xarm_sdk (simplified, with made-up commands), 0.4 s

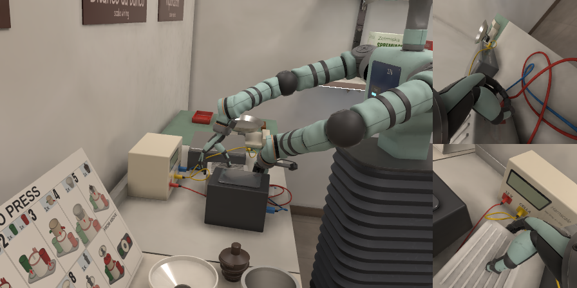R 586 -17 87, -37 27 -89, 92 -4 -39, 71, tips 13 0 105, 18 84 105, 3 84 105. L 453 -13 32, 19 0 -98, -10 99 -2, 0, tips 16 -31 90, 16 -44 92, 5 -38 53. Base. Camera 708 1202 574, -9 -95 -31, -99 6 8
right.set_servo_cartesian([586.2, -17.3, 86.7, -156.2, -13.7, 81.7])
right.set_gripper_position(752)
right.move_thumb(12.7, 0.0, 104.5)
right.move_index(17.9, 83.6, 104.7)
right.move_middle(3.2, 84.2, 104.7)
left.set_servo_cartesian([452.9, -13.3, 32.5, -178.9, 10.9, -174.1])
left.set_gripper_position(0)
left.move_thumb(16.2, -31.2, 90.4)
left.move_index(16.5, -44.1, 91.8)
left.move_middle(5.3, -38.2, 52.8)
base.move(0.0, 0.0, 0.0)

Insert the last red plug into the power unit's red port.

right.set_servo_cartesian([579.8, -15.9, 84.9, -155.5, -13.6, 81.7])
right.set_gripper_position(604)
right.move_thumb(12.7, -0.2, 104.8)
right.move_index(17.0, 66.5, 105.6)
right.move_middle(3.3, 61.1, 103.9)
left.set_servo_cartesian([460.4, -11.6, 34.7, -179.1, 11.2, -173.7])
left.move_thumb(16.8, -46.8, 81.7)
left.move_index(18.5, -30.1, 81.9)
left.move_middle(5.3, -37.4, 53.5)
base.move(-0.2, 0.0, 0.0)
